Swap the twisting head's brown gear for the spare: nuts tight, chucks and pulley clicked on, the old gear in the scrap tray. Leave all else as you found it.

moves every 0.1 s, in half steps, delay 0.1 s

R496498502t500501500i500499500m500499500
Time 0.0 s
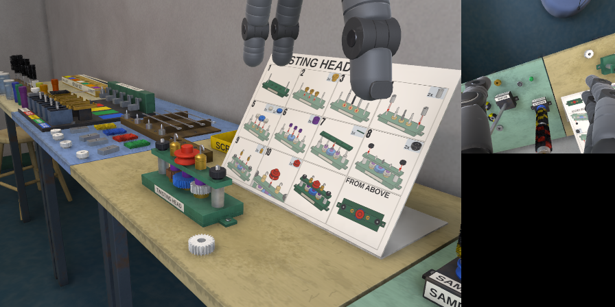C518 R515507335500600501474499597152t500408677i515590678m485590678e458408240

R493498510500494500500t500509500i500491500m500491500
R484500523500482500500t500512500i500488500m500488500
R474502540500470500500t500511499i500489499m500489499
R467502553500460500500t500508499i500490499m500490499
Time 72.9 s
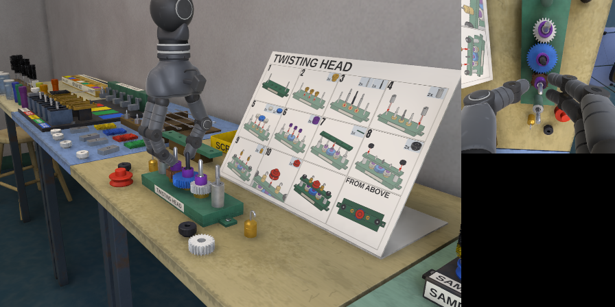C518 R474564445500600500420499440026t500475676i515523677m485524678e505425353

Rt500496501i500503501m500502501
Rt500496502
hold
Rm500502501
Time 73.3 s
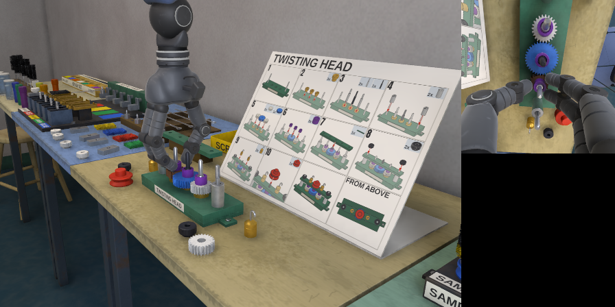C518 R474566445500600500420500440022t500477675i515522677m485521677e506427354

Rt500499500
hold
R499498502
hold
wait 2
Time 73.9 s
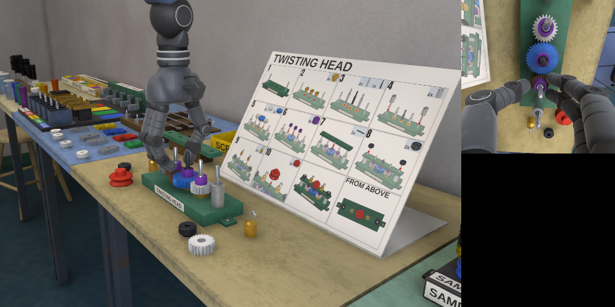C518 R474566445500600500420500440026t500475676i515523678m485523678e506427354

Rt500508500i500492500m500495500
Rt500510500i500490500
R496498502t500505500i500495500m500494500
Rt500504500i500495500m500494500
Rt500502499i500499499m500497499
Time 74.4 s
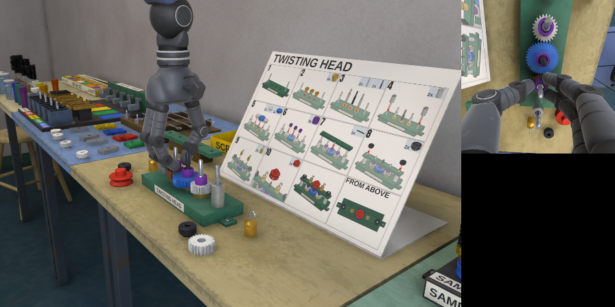C518 R474566445500600500420500440014t500482677i515517678m485519679e506427354

Rt500506498i500496499m500496498
Rt500510496i500494498m500493497
Ri500494498m500493497
Rt500510496i500493498m500492497
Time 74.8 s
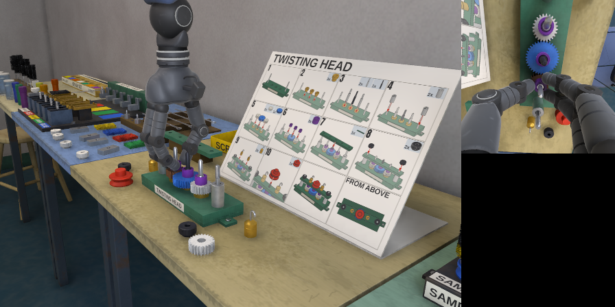C518 R474566445500600500420500440011t500483676i515515678m485518678e506427354

hold
hold
R497480501
R497462501
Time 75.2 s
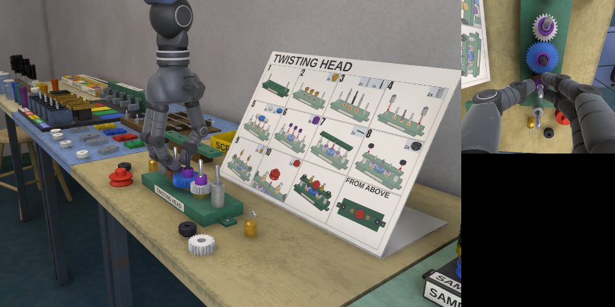C518 R474566445500600500420500440010t500484676i515515678m485518678e506427354

R497442501
R496434500e481464478
R496434502e479464481
R494444510e481470489
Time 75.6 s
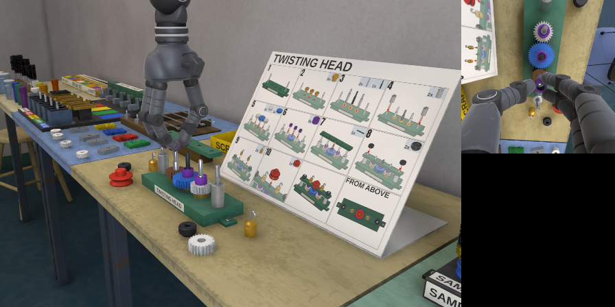C518 R474554445500600500420500440010t500484676i515515678m485518678e503421350

R485462531
R477480553
R465502574500502500500
R460516590
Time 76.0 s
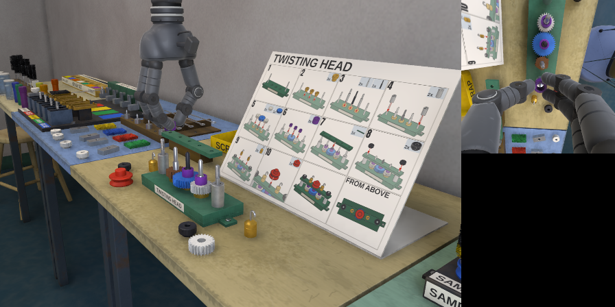C518 R471548453500600500420500440010t500484676i515515678m485518678e498417353

R458532595501500498500e473528600
R456542594e471532601
R458554591e474544598
R463562582e478552591
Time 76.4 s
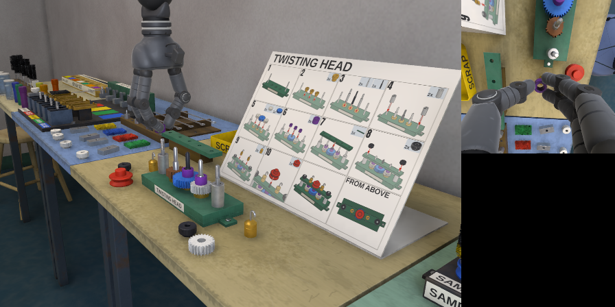C518 R462555473500600499420500440010t500484676i515515678m485518678e492422374

R469570567e487558580
R476572551e493556565
R488566530e500550544
R493556512e506540526
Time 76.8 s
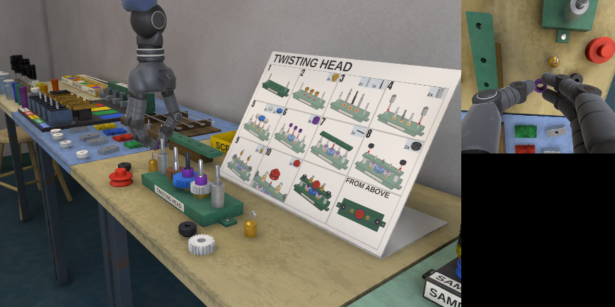C518 R456570486500600499420500440010t500484676i515515678m485518678e488433391

R497538505
R497524501
R498510499
hold
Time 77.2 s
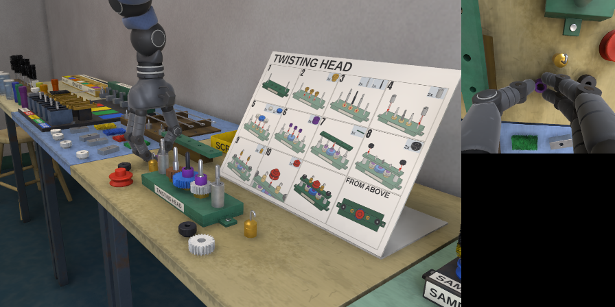C518 R456578487500600500420500440010t500484676i515514678m485518678e489439395

hold
hold
Rm500503499
hold
Rm500503500
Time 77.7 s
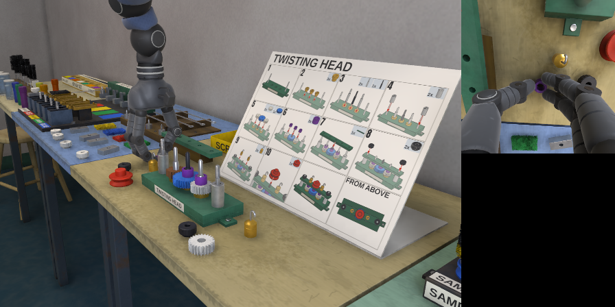C518 R456578487500600500420500440010t500484676i515514678m485519678e489439395

Rm500503499
Rt500507497i500493497m500503499
Rt500506498m500503499
hold
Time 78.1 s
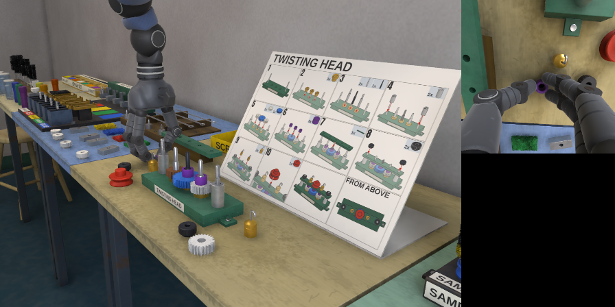C518 R456578487500600500420500440011t500486675i515516678m485523677e489439395

hold
hold
R498498499t500503499i500496499m500503501
R498496499t500500499i500499500m500499500
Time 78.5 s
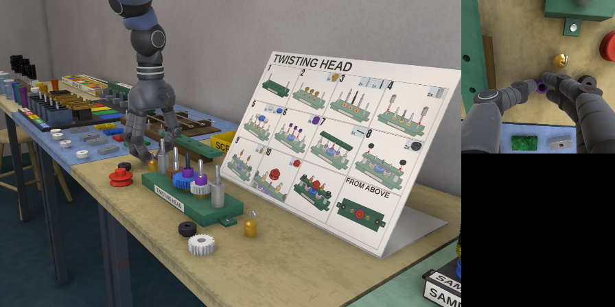C518 R456578487500600500420500440012t500486675i515516678m485525677e489439395

Rt500498500i500501500m500501500
Rt500497500i500502500m500502500
Rt500497500i500504500m500504500
Rt500496500i500504500
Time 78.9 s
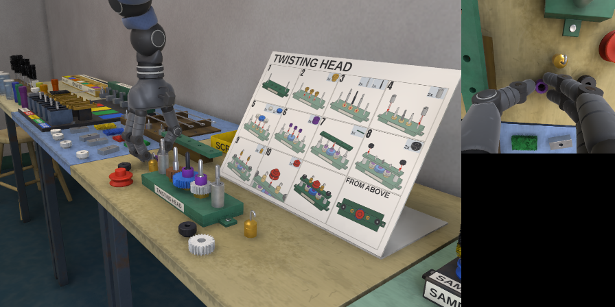C518 R456578487500600500420500440016t500484676i515517678m485526677e489439395

Rt500493500i500506499m500501500
Rt500493501i500505500m500499501
Rt500492501i500506500m500501501
R498494499t500493501i500506501
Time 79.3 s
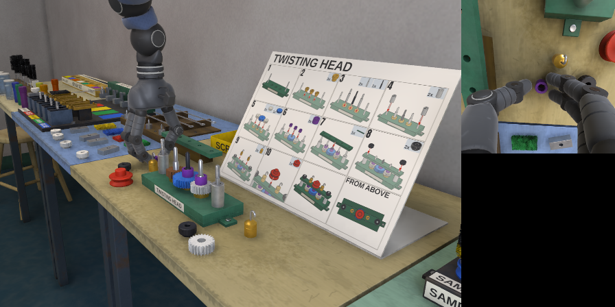C518 R456578487500600500420500440027t500477676i515523678m485529677e489439395

R497490498t500494500i500505500m500500501
R496478500
R497464498m500499500
R502446492500502500500
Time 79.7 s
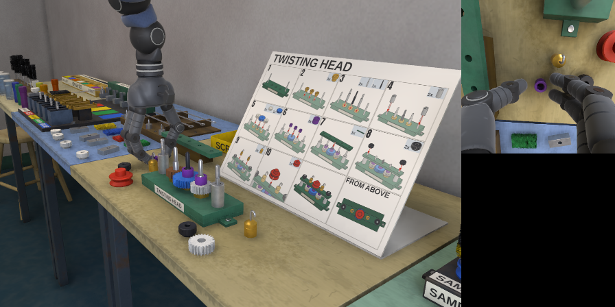C518 R456576487500600500420500440037t500470676i515529678m485530678e489437394

R506434481500504500500
R514430462500506500500e508456449
R525430440500506500500e516454431
R532438424500508500500e526460418
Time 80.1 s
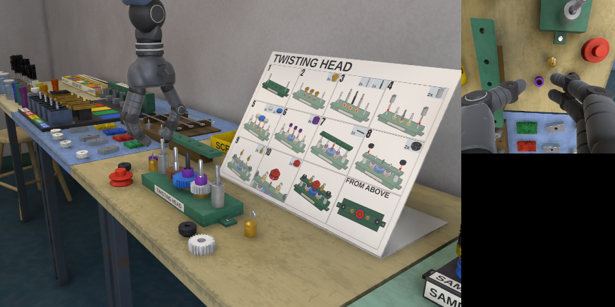C518 R458564483500600501418501442038t500469676i515529678m485529678e489430387

R534450416499510502500m500501500e533470413
R539462412497512501500e536478412
R540476410497512501500e536486412
R536500412498512499500e536498419
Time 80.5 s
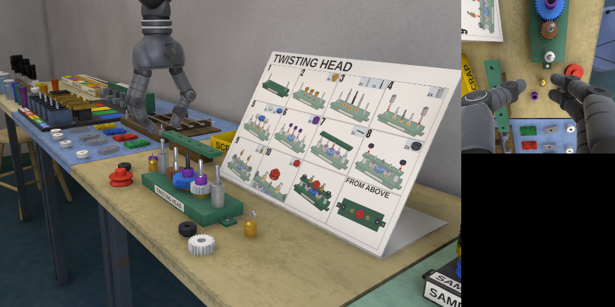C518 R465553465500600501415501448038t500469676i515529678m485529678e496422368

R535520418498510499500e539510430
R527544435497508501500e539526455
R518560455497506501500e534536480
R508564474e527538501
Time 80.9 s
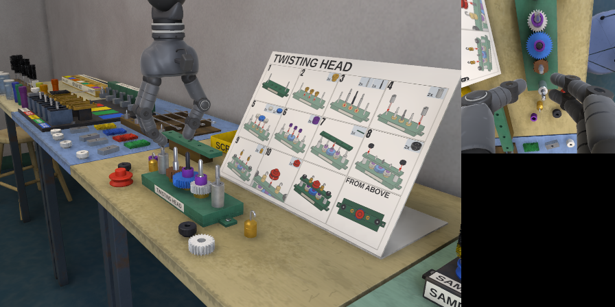C518 R473556449500600501411500454038t500469676i515529678m485530678e503423353

R502556492e521534512
R498540499
R496526500
R497510501
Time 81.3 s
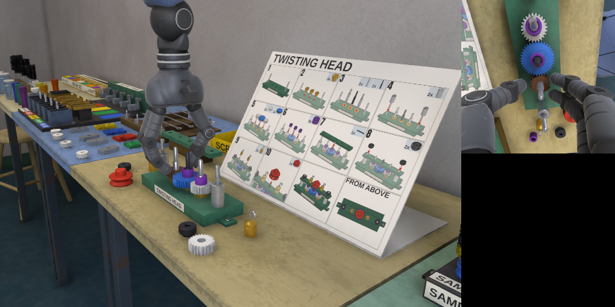C518 R474569445500600500410500456038t500469676i515529678m485530678e508430354

hold
hold
Rt500504500i500496500m500496500
Rt500507500i500494500m500493500
R497500501t500503499i500497499m500497499
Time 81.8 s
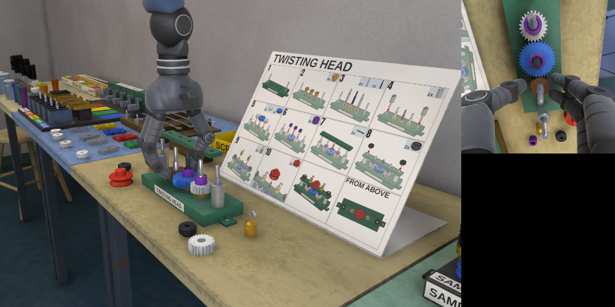C518 R474570445500600500410500456037t500470676i515529678m485529678e508431355

Rt500502500i500497500m500497500
Rt500499500i500495500m500501500
R498498499i500496500
Rt500501500i500499500m500498500
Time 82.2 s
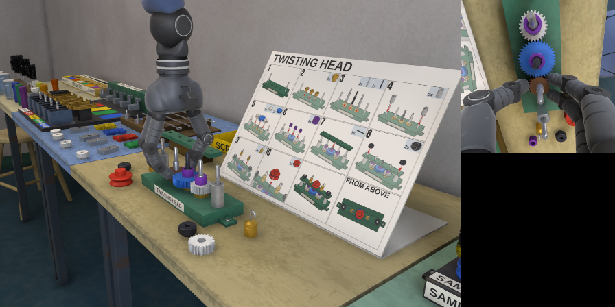C518 R474570445500600500410500456029t500473676i515524678m485526678e508431355

Rt500505499i500498499m500495499
R497496501
R497484501i500497499
R497466501t500505498i500496498m500495498
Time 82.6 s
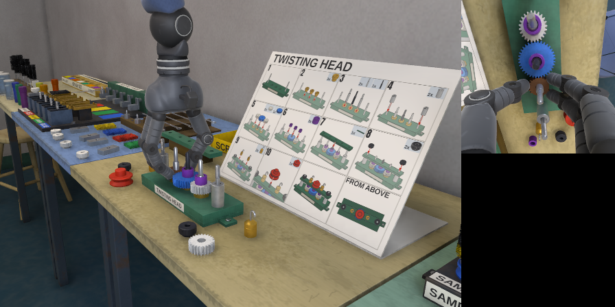C518 R474570445500600500410500456027t500475676i515523678m485525678e508431355

R497448501t500506498i500495498m500494498
R497434501e483464477
R498420503t500507498i500495499m500494499e476454473
R501410507t500508498e475454472
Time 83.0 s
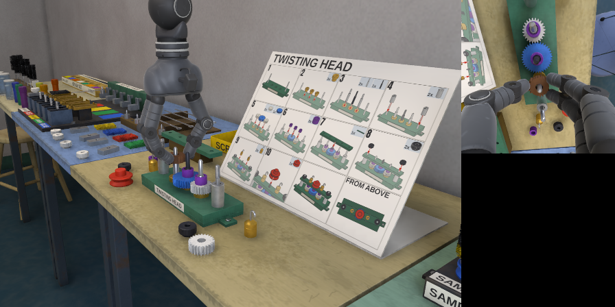C518 R474561445500600500410500455026t500475676i515523677m485524678e506425351

R509412521m500493499e475460483
R518424538t500509497i500494498m500492497e476470502
R530448561500500500500t500510497i500493498m500491497e479484529
R537474576i500492498e483500550
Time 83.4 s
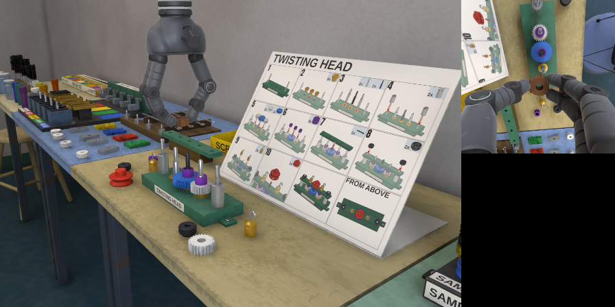C518 R476543449500600500411500455026t500475676i515523678m485524678e500416348

R546498586t500511497e485514567
R547514588501502498500e488526574
R547526588501512498500e495538578
R547532588501526498500e499548580
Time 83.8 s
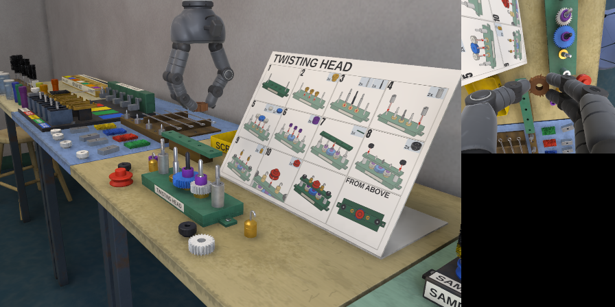C518 R486542466499600500410499456025t500475676i515522678m485524678e496418361

R546538586501548498500e504562578
R544544585502570497500e507574577
R543548582502586497500e510582577
R542548581502592497500e505584576
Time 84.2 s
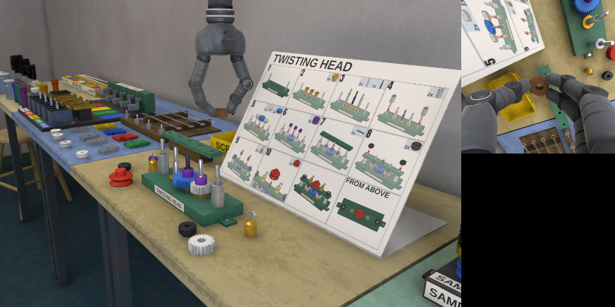C518 R496550484499600499401499487025t500476676i515522678m485524678e496430378

R540548575502582497500
R533546567502566497500
R528538557502544497500
R522530547502528497500
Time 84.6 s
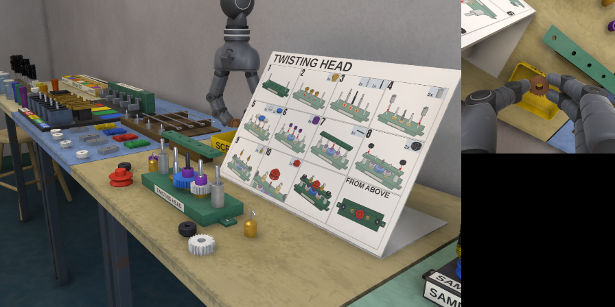C518 R505560500499600499410499543025t500476676i515522678m485524678e496446393

R515520531501514498500
R510514519
R504506509
R499502502501500498500
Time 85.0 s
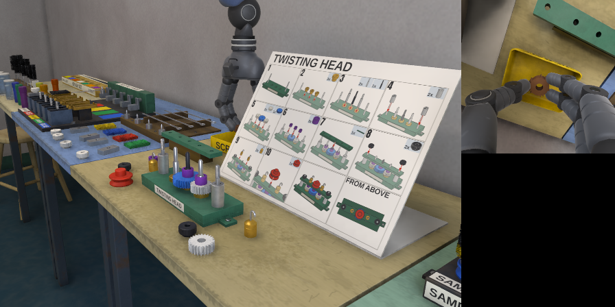C518 R509565507499600500416500555025t500476676i515522678m485524678e493453400

hold
R498498499501500498500
hold
hold
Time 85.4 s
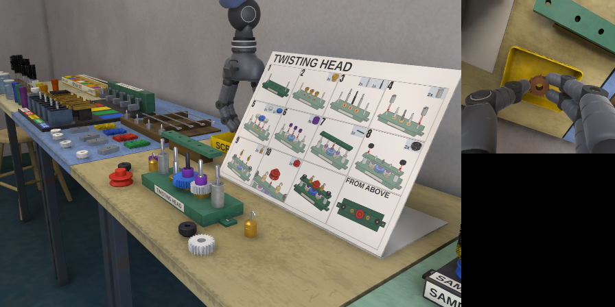C518 R509566508500600500416500555025t500476676i515522678m485524678e493453400

R499506502500506500500
R503516502500512500500
R505528503500518500500
R507532504500520500500
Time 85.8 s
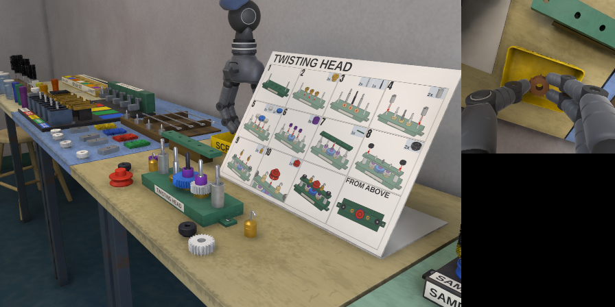C518 R510567508500600500419500558025t500476676i515522678m485524678e494455401

R505536503500518500500
R503532502501512498500
R500526500501506498500
R497516501500502500500
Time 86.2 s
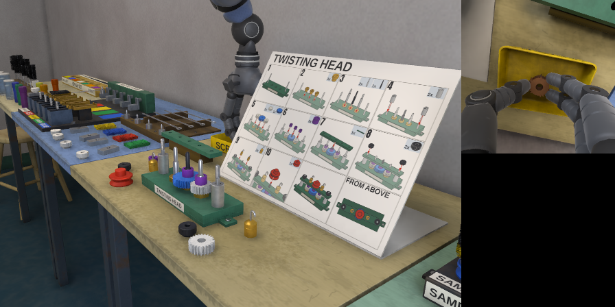C518 R511575509500600500426500568025t500476676i515522678m485524678e496461402

R497506501
hold
hold
R498498499
R498502499
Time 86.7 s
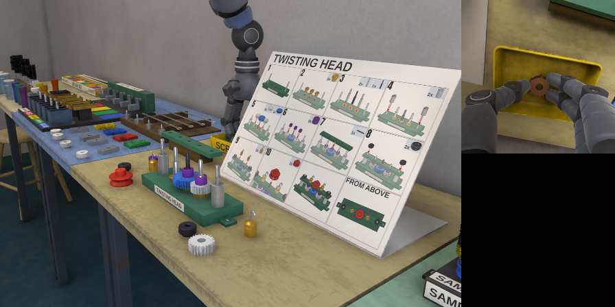C518 R511577509500600500427500568025t500476676i515522678m485524678e496463402

R498506499
R498498499
hold
R497498501
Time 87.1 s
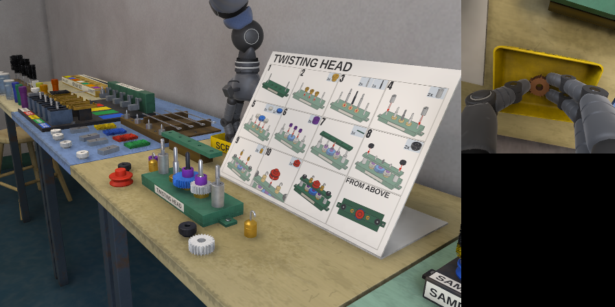C518 R511578509500600500427500568025t500476676i515522678m485524678e496463402

hold
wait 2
Rt500510497i500494499m500492498
R498496499t500504498i500497499m500497499
R498494499t500499500i500501500m500501500
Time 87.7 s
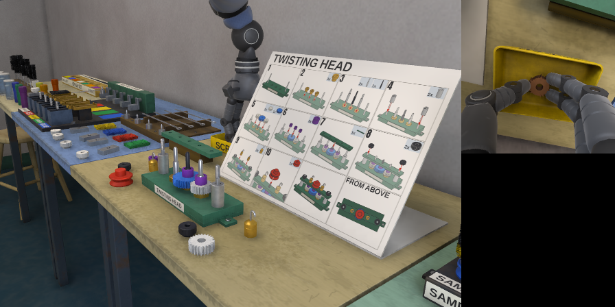C518 R511578509500600500427500568025t500476676i515522678m485524678e496463403

R498492499t500498500i500502500m500502500
R497478501t500497500i500503500m500503500
R496460500t500496500i500504500m500504500
R495440497
